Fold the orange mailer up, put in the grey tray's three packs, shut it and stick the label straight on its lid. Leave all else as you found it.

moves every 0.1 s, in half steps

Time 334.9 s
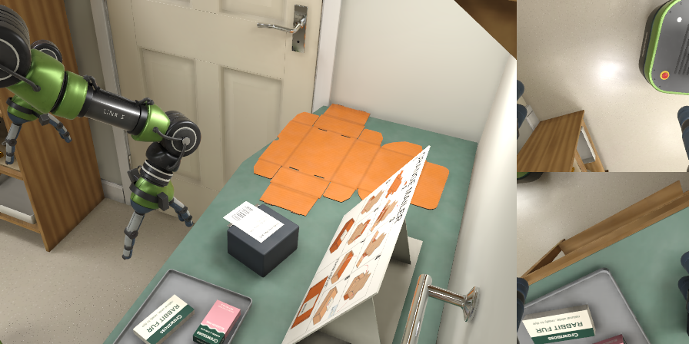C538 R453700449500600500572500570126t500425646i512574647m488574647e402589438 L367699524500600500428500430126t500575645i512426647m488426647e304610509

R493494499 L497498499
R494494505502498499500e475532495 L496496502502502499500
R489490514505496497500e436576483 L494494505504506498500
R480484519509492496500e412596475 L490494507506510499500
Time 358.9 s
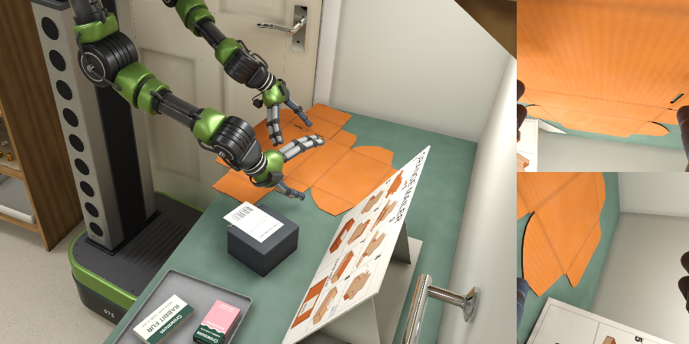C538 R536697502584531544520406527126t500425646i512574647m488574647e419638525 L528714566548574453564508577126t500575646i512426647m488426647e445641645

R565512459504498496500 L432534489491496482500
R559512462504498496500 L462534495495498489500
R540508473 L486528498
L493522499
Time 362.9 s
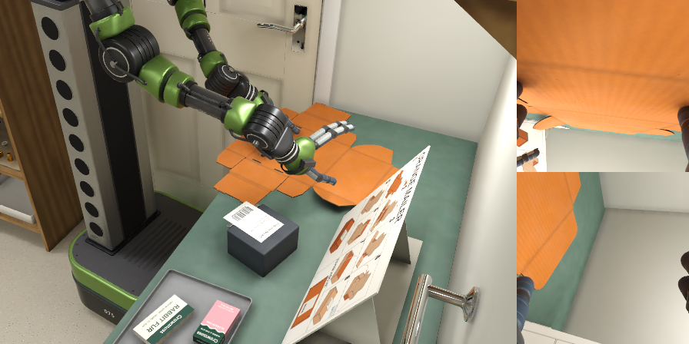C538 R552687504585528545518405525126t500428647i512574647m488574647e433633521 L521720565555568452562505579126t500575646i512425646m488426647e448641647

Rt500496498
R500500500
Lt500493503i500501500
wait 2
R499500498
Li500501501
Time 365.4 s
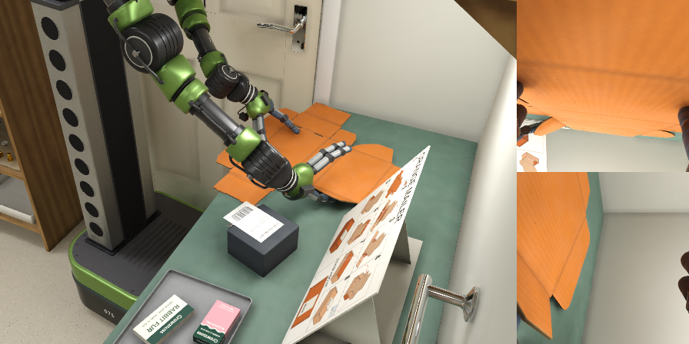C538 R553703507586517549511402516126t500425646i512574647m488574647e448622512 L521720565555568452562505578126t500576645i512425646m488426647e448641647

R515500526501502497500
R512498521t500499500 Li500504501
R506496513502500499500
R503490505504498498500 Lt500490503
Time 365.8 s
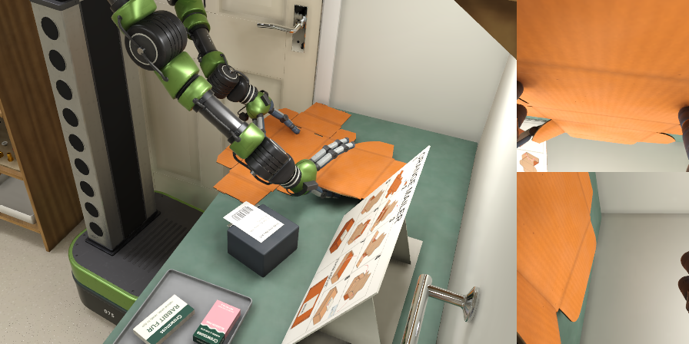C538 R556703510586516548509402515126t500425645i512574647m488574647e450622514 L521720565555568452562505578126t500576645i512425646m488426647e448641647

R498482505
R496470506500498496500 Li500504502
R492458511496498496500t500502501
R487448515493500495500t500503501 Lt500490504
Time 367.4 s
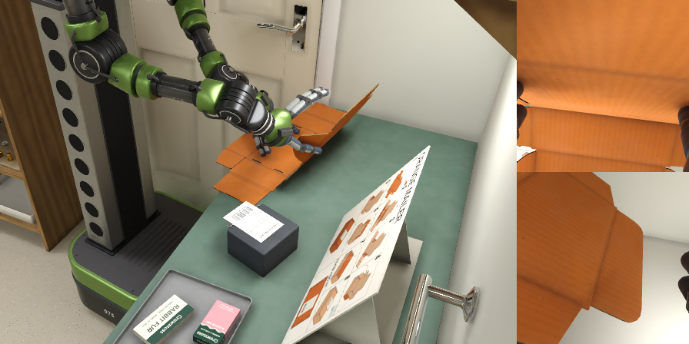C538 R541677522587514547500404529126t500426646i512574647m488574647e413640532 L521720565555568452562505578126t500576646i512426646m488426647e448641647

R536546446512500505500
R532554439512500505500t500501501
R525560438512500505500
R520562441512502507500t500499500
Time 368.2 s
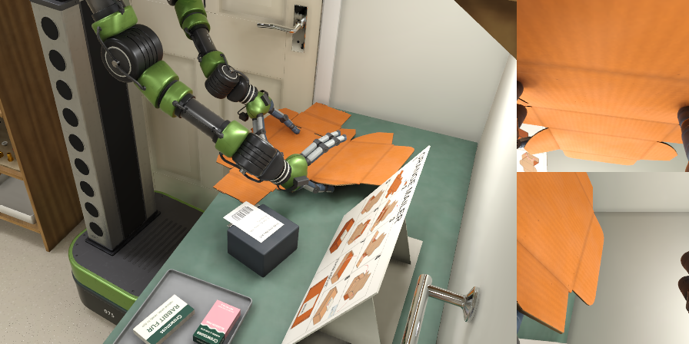C538 R550697505587511548506401512126t500427646i512574647m488574647e437630517 L521720565555568452562505578126t500575646i512425646m488426647e448641647

R511548481510508506500
R505530488506506504500 Li500508503
hold
hold
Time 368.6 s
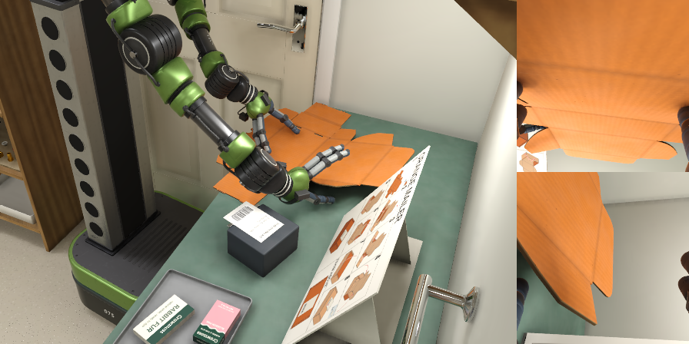C538 R552703503589511545509401506126t500425645i512574647m488574647e448622510 L521720565555568452562505579126t500575646i512425646m488426647e448641647

R498500501499500503500 Li500509503
hold
Lt500488503
hold
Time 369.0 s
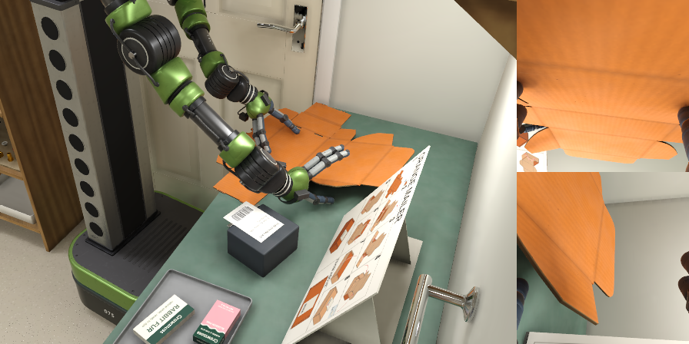C538 R551703503588512545510401507126t500425645i512574647m488574647e447623511 L521720565555568452562505578126t500575645i512425646m488426647e448641647

Li500509504
R506500508 Lt500488504
R515498526502500499500 Li500510504
R525496541 Lt500488505
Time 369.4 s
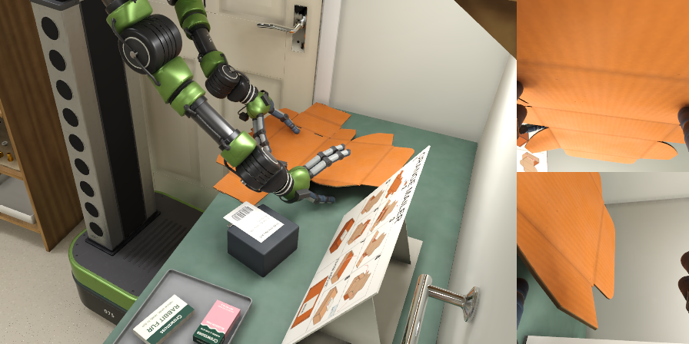C538 R553703504588512545510401507126t500425645i512574647m488574647e448622511 L522720565555568452562505578126t500575645i512425647m488426647e448641647

R528494551
R526488547502498499500
R520476537
R512460521507498501500 Li500510503
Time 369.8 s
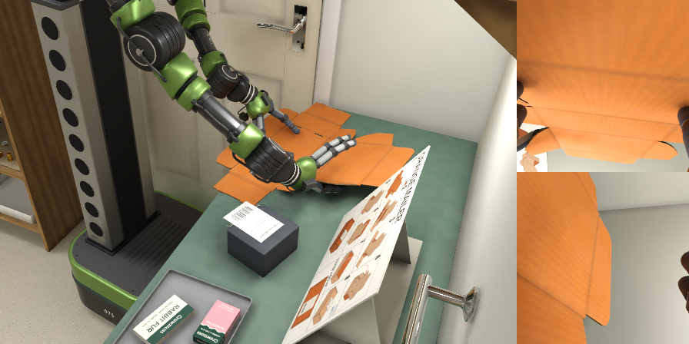C538 R557701512588511546510401506126t500425645i512574647m488574647e448623515 L521720565555568452562505578126t500575645i512425647m488426647e448641647

R504448509515500504500
R496442502526502507500
R488438499533504513500
R483436502536504518500
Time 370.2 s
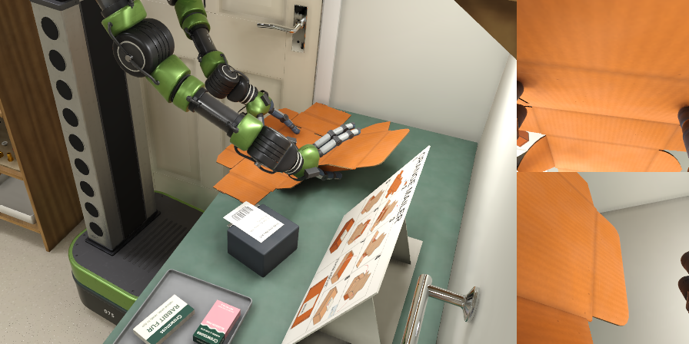C538 R557691513588509546514401493126t500425645i512574647m488574647e441628518 L521720565555568452562505578126t500575645i512426646m488426647e448641647

R477438507533504522500 Li500511504
R471442514531502522500
R465450520531502522500 Lt500487505
R459454525527502518500
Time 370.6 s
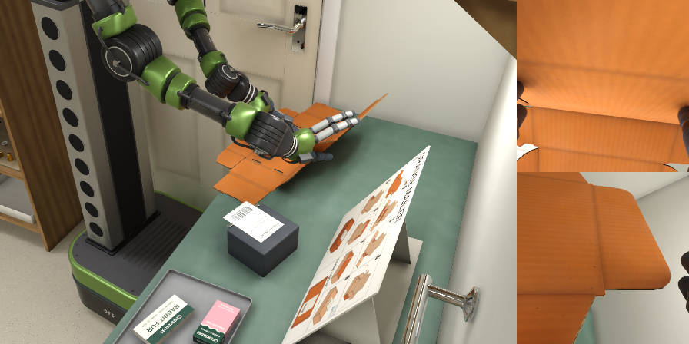C538 R552681515588512546527407474126t500424645i512574647m488574647e434632520 L521720565555568452562505578126t500575645i512426647m488426647e448641647

R452460530521502514500t500501501
R445466538513502509500
R440474545
R435484550
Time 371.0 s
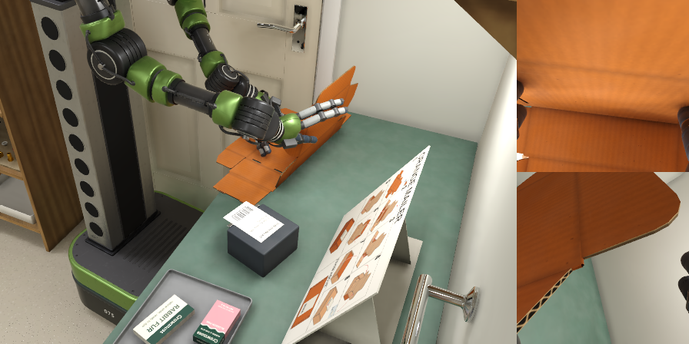C538 R543675521588514546533412465126t500425646i512574647m488574647e424637526 L521720565555568452562505578126t500575646i512426647m488426647e448641647

R435494553
R435506553
R436518552
R438528551
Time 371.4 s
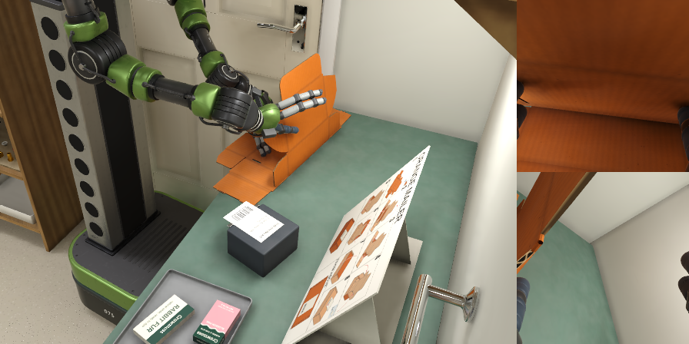C538 R532675529588514546533412465126t500426646i512574647m488574647e411641532 L521720565555568452562505578126t500575646i512426647m488426647e448641647

R441536547t500499499
R447540542t500498499 Li500512503
R455542536
R475526521
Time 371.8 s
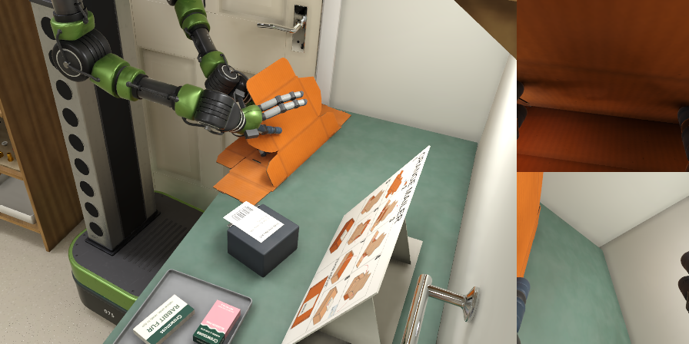C538 R522682537588514546533412465126t500426646i512574647m488574647e401642537 L521720565555568452562505578126t500575646i512426646m488426647e448641647

R505496497t500498499 Li500512504
R534468474t500498499
R553458458t500498499
R557462454t500498499
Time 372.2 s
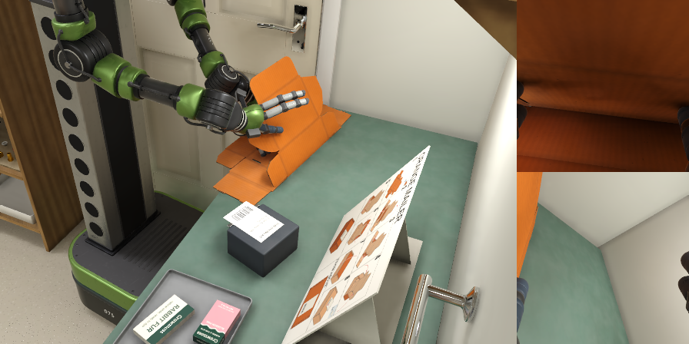C538 R525679535588514546532412465126t500425645i512574647m488574647e404642535 L521720565555568452562505578126t500575646i512426646m488426647e448641647

R559470453 Lt500487504
R559478453
R559486453
R558494455 Li500512505
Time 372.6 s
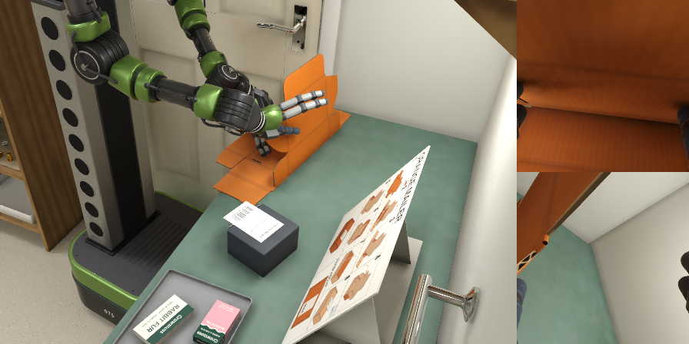C538 R536675526588514546532412465126t500424645i512574647m488574647e415640530 L521720565555568452562505578126t500575645i512426646m488426647e448641647

R554504460
R551510463
R546516466497500499500t500501500 Li500513504
R544520467494500496500
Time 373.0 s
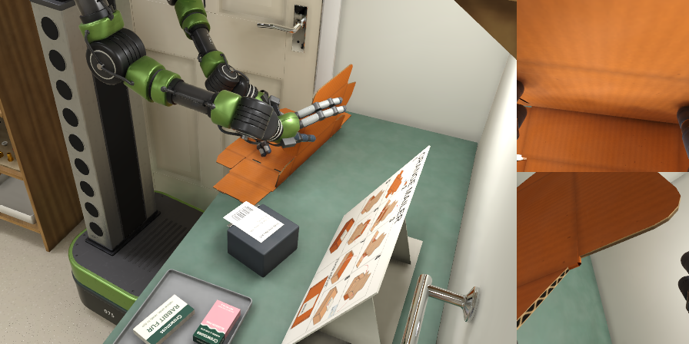C538 R545676520587513547532412465126t500424645i512574647m488574647e426636524 L521720565555568452562505578126t500575645i512426647m488426647e448641647

R541522471490498494500t500501501
R533520477490498494500
R521512488
hold
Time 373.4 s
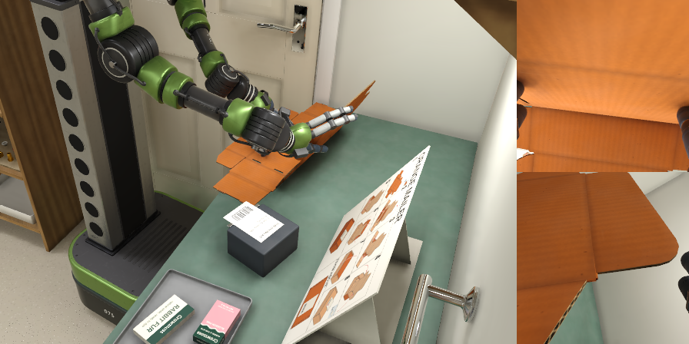C538 R551679516587512547529409469126t500425646i512574647m488574647e433633521 L521720565555568452562505578126t500575645i512426647m488426647e448641647

hold
hold
Lt500488505
hold
R501502502
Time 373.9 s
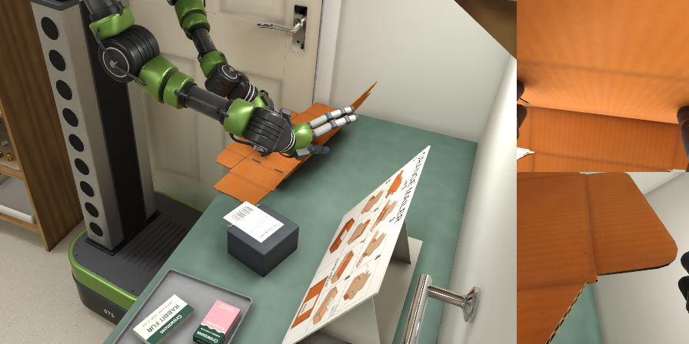C538 R551679515587513547529409470126t500425646i512574647m488574647e433633521 L521720565555568452562505578126t500575646i512426647m488426647e448641647

Rt500500499 Lt500488504
hold
hold
R482506487488498493500
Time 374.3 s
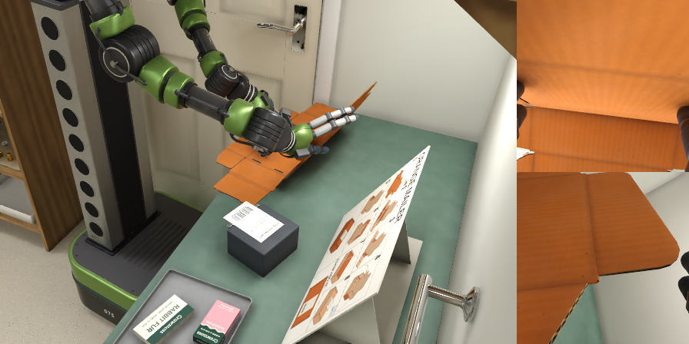C538 R551679516587513547529409470126t500425645i512574647m488574647e433633521 L521720565555568452562505578126t500575646i512426647m488426647e448641647

R464512473474494484500
R450518462464492478500 Lt500489504
R446520460463492476500
R444528463463492476500t500500501
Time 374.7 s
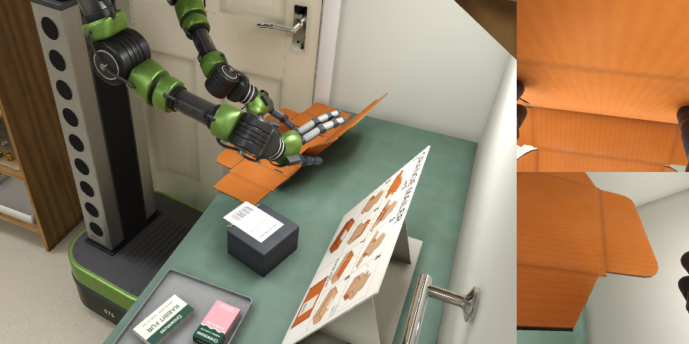C538 R544682510587511548520403487126t500425645i512574647m488574647e427635521 L521720565555568452562505578126t500575646i512426647m488426647e448641647

R442534469463492476500
R439544481462490477500
R439554494462490477500 Li500512503
R438562515462492477500
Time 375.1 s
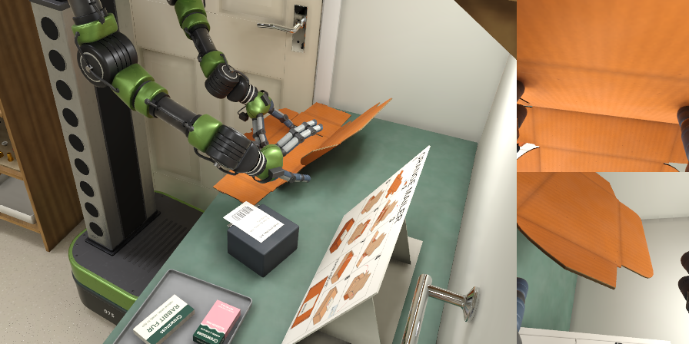C538 R535688506586510551507401507126t500425646i512574647m488574647e419638524 L521720565555568452562505578126t500575646i512426647m488426647e448641647

R441564534463492476500
R448560557463492476500
R455552571464492478500
R456530569471494483500 Lt500489503
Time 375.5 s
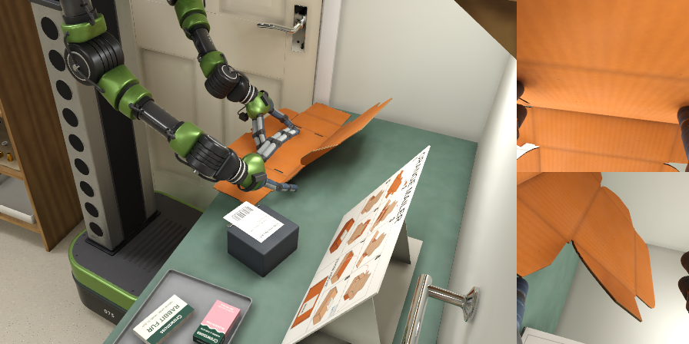C538 R524699514584509554489406532126t500425646i512574647m488574647e410641531 L521720565555568452562505578126t500575646i512426646m488426647e448641647

R457508557 Li500512504
R456488546493498495500
R459480543 Lt500489504
R464478545t500501500
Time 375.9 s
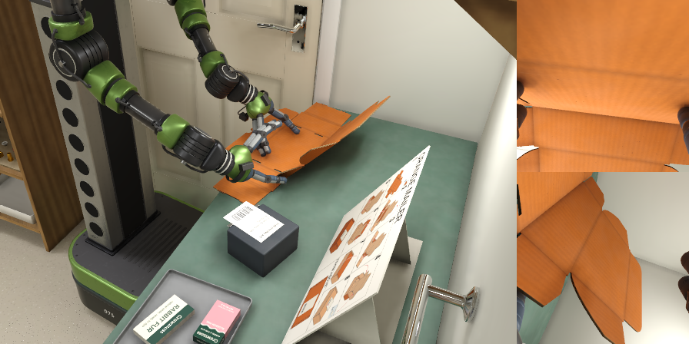C538 R516699523583509555484409539126t500424646i512574647m488574647e399642537 L521720565555568452562505578126t500575645i512426646m488426647e448641647

R473480549 Li500513505
R486482556
R496486560t500501500
R510490560 Li500512504
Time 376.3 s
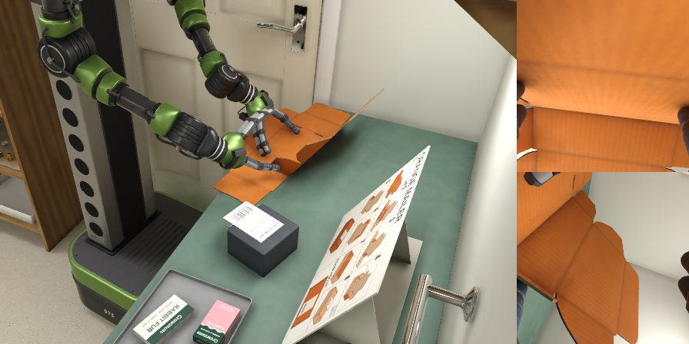C538 R513696532583509554484409539126t500424645i512574647m488574647e391642541 L521720565555568451562506578126t500575645i512426647m488426647e448641647

R519494557
R532500551
R540504545 Lt500489505
R549510536
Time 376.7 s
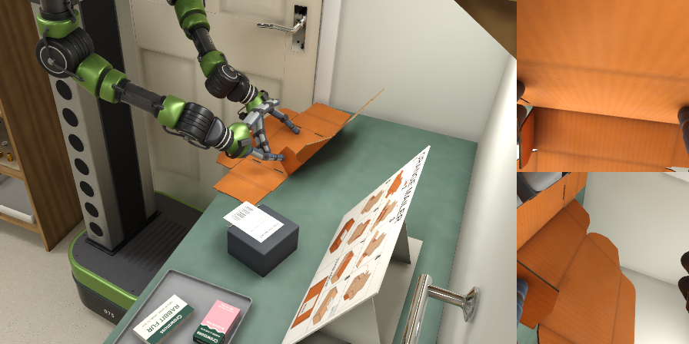C538 R517696541583509554484409539126t500425645i512574647m488574647e392642540 L521720565555568451562506578126t500575645i512426647m488426647e448641647

R552514528
R538512517
R520508508
hold
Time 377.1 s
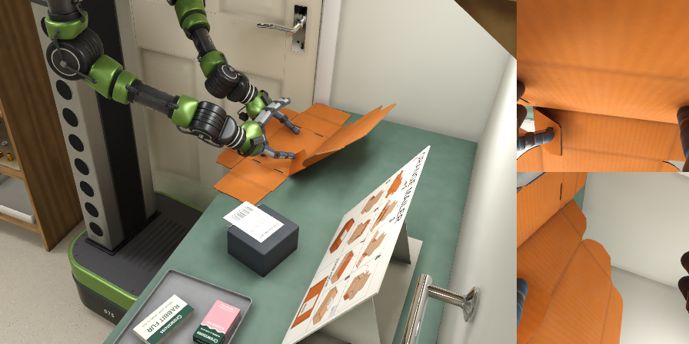C538 R524697545583509555484409539126t500425645i512574647m488574647e397642538 L521720565555568452562505578126t500575646i512426647m488426647e448641647

hold
Lt500489503
Li500511503
hold
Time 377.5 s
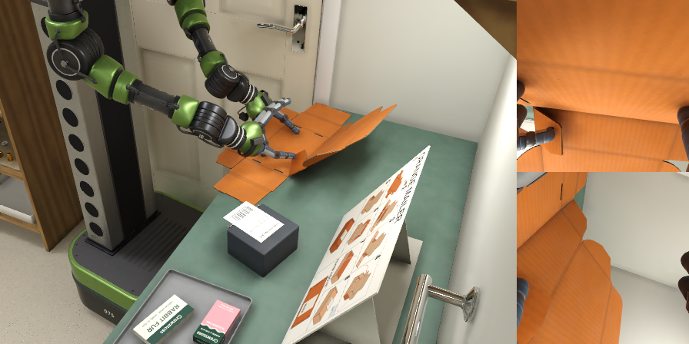C538 R524697545583509555484409539126t500425645i512574647m488574647e398642538 L521720565555568451562505578126t500575645i512426647m488426647e448641647

R502500499
R504500498
hold
hold
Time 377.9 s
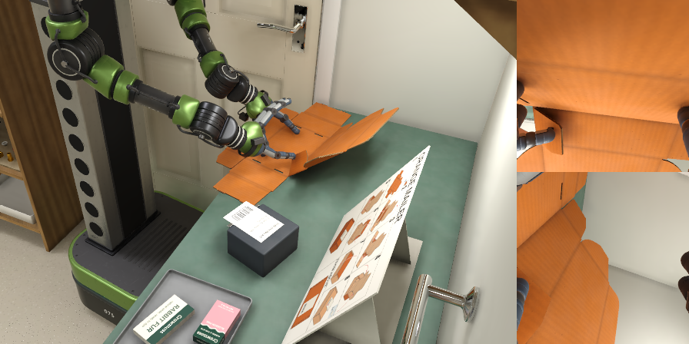C538 R524697545583509555484409539126t500425645i512574647m488574647e398642538 L521720565555568452562505578126t500575645i512426646m488426647e448641647

Li500511504
hold
hold
R482486482t500499500
R464474464
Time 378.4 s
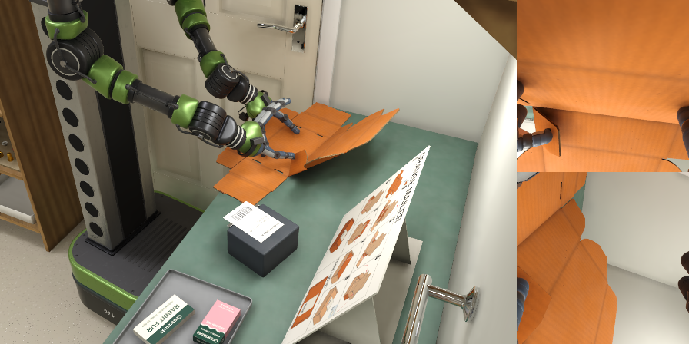C538 R523696544583509555484409539126t500425645i512574647m488574647e397642538 L521720565555568452562505578126t500575645i512426647m488426647e448641647

R452474443
R454486434501502502500 L499516503
R461496430503508510500 L499506503
R475504432504516518500 L499494503t500490504i500512504
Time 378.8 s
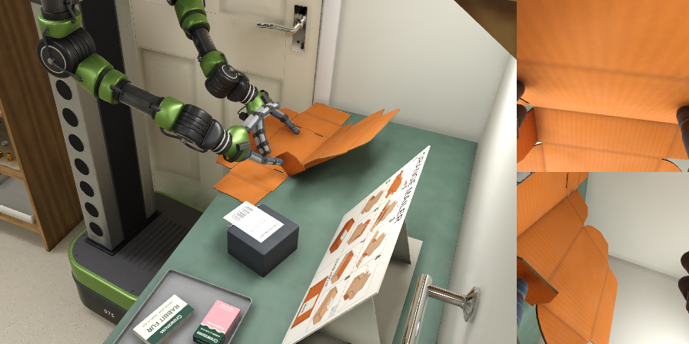C538 R515694532584511553488408538126t500424645i512574647m488574647e392642540 L521720565554569452562505578126t500573646i512427647m488426647e448641647

R499512436506524526500 L499486503
R526522440509530531500 L501482506500502504500i500508503
R555528448508532534500 L503482530504500509500t500504499i500498500
R569532459508532534500 L508486556512498516500t500508497i500491497
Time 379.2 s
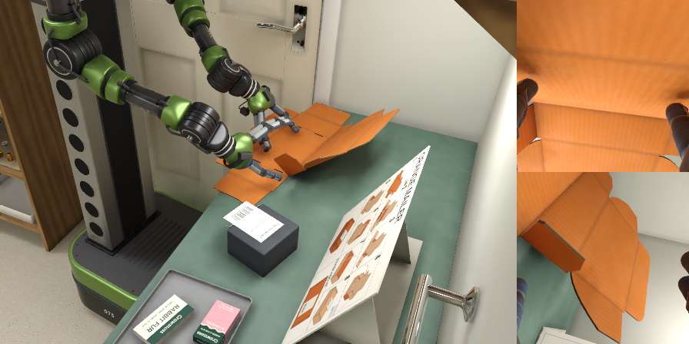C538 R520698522589525539512407534126t500424645i512574647m488574647e395642539 L522717568551572453563506578120t500567649i512435650m488426647e446640649

R553532476505522524500 L510490580518498522500t500509497i500491497
R528528493 L513494589520498526500i500493497
R504526504 L513494594521498525500
R495522509 L511496595521498525500t500501499
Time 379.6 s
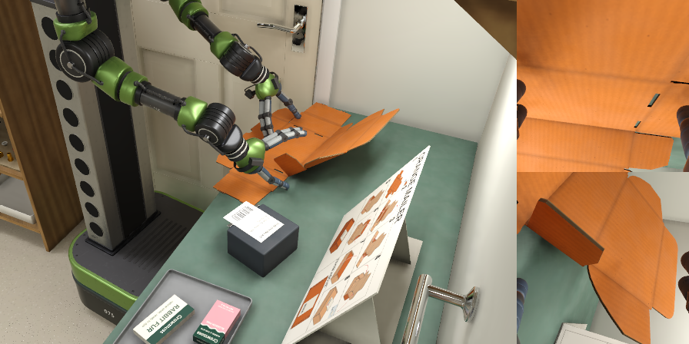C538 R526703520589531533521407531126t500424645i512574647m488574647e403642536 L524716581541582461561507579126t500575646i512427647m488426647e439639652

R494516505 L509500594521498525500
L506504589521498525500
L506510566514498520500
L503512538507500514500
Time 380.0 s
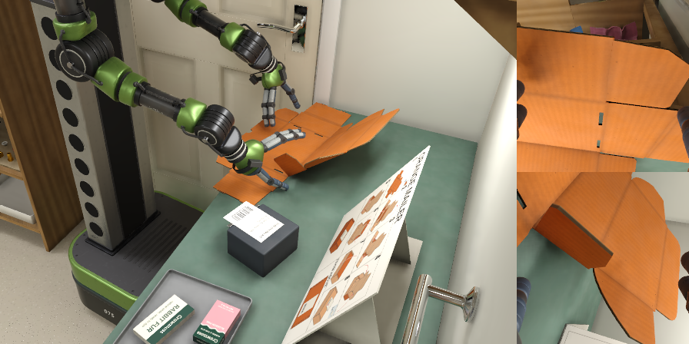C538 R525704520589532532521407531126t500427646i512574647m488574647e403642536 L525717597528592471559507580126t500575645i512426647m488426647e433638649

L502516517498502510500
R499502503 L499516507
Rt500496498 L499512503495502503500
hold
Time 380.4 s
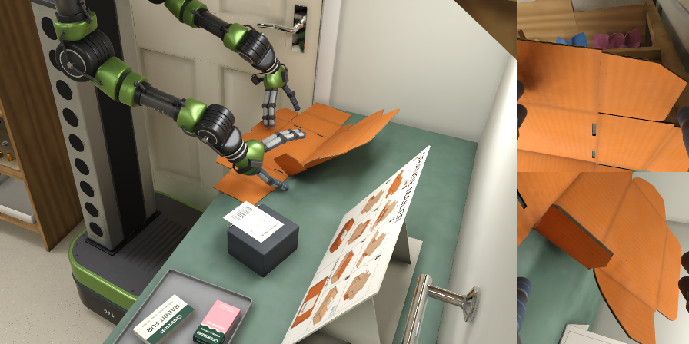C538 R525704520589532532522408531126t500427646i512574647m488574647e403642536 L525720598524592469560511579126t500575645i512426647m488426647e433638647

hold
Rt500496498
Rt500495498
hold
Rt500495498
hold
Rt500495497 L500502500
Rt500494497
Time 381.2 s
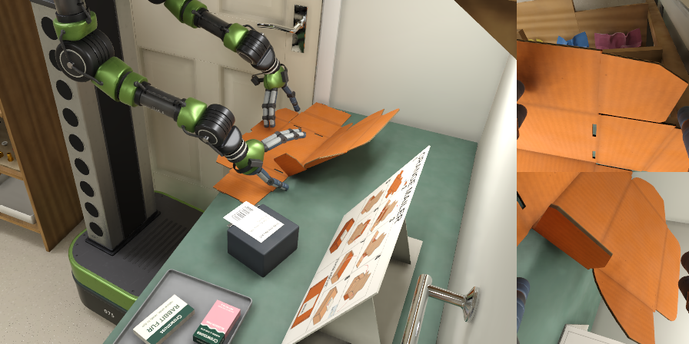C538 R526704520589532532522407531126t500426646i512574647m488574647e403642536 L525720598524592469560511579126t500575645i512426647m488426647e433638647

hold
hold
R494502505 L499498494
R487502509t500494498 L501498488
R481502512 L503500483
